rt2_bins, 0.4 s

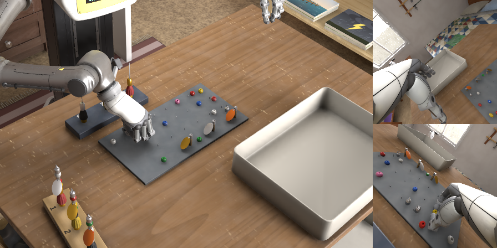R 661 -207 12, 0 7 -100, 92 38 3, 2, tips 18 37 122, 19 64 124, 7 47 78, -11 43 69. L 678 135 323, 0 0 -100, -100 0 0, 104, tips 9 10 133, 25 -112 135, 6 -113 135, -11 -113 131. Camera 1686 -809 1203, -58 43 -69, 56 83 5

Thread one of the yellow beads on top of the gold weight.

0 115 133 166 128 128 120 255 128 128 128 129 127 127 128 129 126 128 128 126 128 128 128 128 128 128 0 128 128 128 128 128 128 128 128 128 128 128 128
